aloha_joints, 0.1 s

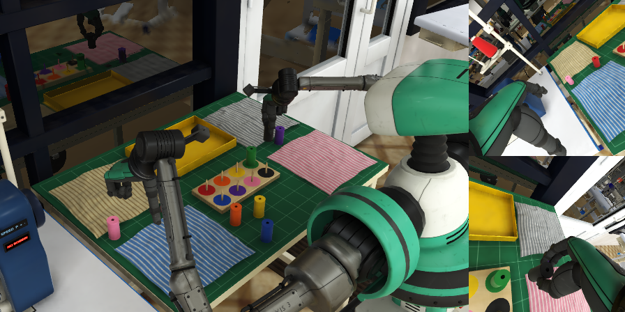R joints 103 37 -92 88 -125 88 -94, 634 -187 930, 0 -1 -100, 82 -57 0, 21, tips 15 28 124, 24 65 125, 6 64 126, -10 43 56, -22 42 51. L joints 16 76 34 117 81 -98 18, 426 417 1088, 0 0 -100, -100 1 0, 96, tips 15 12 123, 23 -106 124, 6 -106 125, -10 -40 66, -21 -39 60. Torso joints 199. Base. Camera -272 853 1764, 58 -58 -57, -68 -73 4
[0.287, 1.323, 0.600, 2.040, 1.407, -1.708, 0.317, 1.00, 0.015, 0.012, 0.123, 0.023, -0.106, 0.124, 0.006, -0.106, 0.125, -0.010, -0.040, 0.066, -0.021, -0.039, 0.060, 1.802, 0.653, -1.603, 1.545, -2.177, 1.533, -1.634, 0.22, 0.015, 0.028, 0.124, 0.024, 0.065, 0.125, 0.006, 0.064, 0.126, -0.010, 0.043, 0.056, -0.022, 0.042, 0.051, 0.199, 0.000, 0.000, 0.000]

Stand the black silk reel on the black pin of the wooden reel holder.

[0.287, 1.323, 0.601, 2.039, 1.407, -1.708, 0.317, 1.00, 0.015, 0.012, 0.123, 0.023, -0.106, 0.124, 0.006, -0.106, 0.125, -0.010, -0.040, 0.066, -0.021, -0.039, 0.060, 1.803, 0.613, -1.605, 1.618, -2.181, 1.631, -1.501, 0.07, 0.016, 0.041, 0.122, 0.023, 0.060, 0.124, 0.006, 0.057, 0.124, -0.010, 0.044, 0.055, -0.021, 0.042, 0.051, 0.199, 0.000, 0.000, 0.000]
